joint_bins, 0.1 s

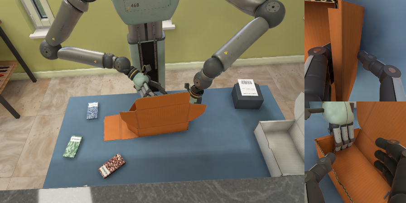R joints 10 50 -77 130 26 -26 91, 394 -3 131, 67 64 -37, 74 -57 35, 70, tips 0 -45 145, 23 43 147, 0 43 147, -23 43 147. L joints 78 39 -111 105 -50 -9 61, 442 108 25, -1 -28 -96, 1 96 -28, 7, tips 0 12 144, 23 -12 146, 0 -12 146, -23 -13 146. Torso joints 807. Base. Camera 1023 -93 858, -64 5 -77, 15 99 -6

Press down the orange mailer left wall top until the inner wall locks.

128 128 128 128 128 128 128 141 128 128 128 128 128 128 128 128 128 128 128 128 128 128 128 128 128 128 128 17 128 129 128 128 127 128 128 128 128 128 128 128 128 128 128 128
